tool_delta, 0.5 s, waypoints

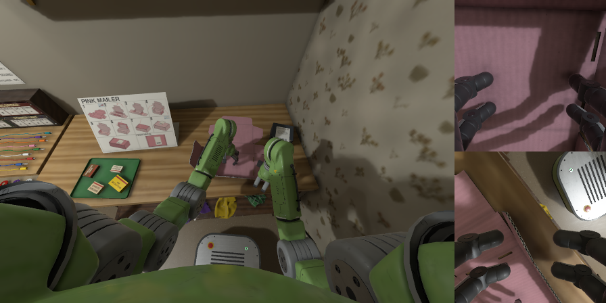R 167 690 283, 0 100 1, -55 0 -84, 45, tips 19 -32 133, 18 29 130, -18 29 131, -18 -29 131. L -9 752 427, 0 100 -1, -100 0 8, 78, tips 19 47 147, 18 -47 147, -18 -47 147, -18 50 146. Base. Camera 778, 0 84 54, 100 0 0

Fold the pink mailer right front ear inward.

R563542550500500444496t500503498i500499501m500499500r500501500 L503501530500499500499t500500500i500500500m500500500r500497500 B500500500
